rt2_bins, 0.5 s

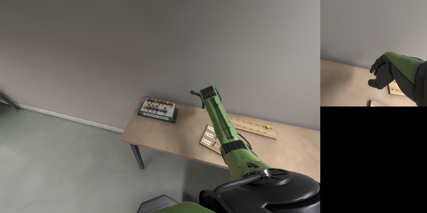R 561 -466 142, 2 -3 -100, 57 -82 3, 20, tips 15 29 125, 24 64 125, 6 64 125, -10 40 66. Base. Head -17 49. Camera 124 -25 755, 63 -19 -75, -30 -96 0

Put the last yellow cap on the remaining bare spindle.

0 127 129 128 129 127 128 203 128 128 128 128 128 128 128 128 128 128 128 128 115 129 98 128 128
